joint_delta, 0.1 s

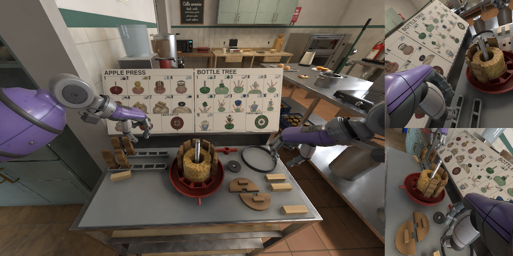R joints 91 109 -76 130 104 -50 -18, 325 -344 198, 0 0 -100, 82 58 0, 22, tips 15 28 124, 24 65 125, 6 65 125, -10 40 66. L joints 90 44 -62 102 83 -71 -4, 509 93 211, 0 0 -100, -54 84 0, 22, tips 15 -29 124, 24 -65 125, 6 -65 125, -10 -40 66. Torso joints 492. Base. Head -12 38. Camera 137 -18 517, 77 -16 -61, -21 -98 0

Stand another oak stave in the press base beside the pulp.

R500500501500499499501499t500500500i500500500m500499500r500500499 L474568496555370513722500t500500500i500501500m500500500r500500500 B500500500 E500500
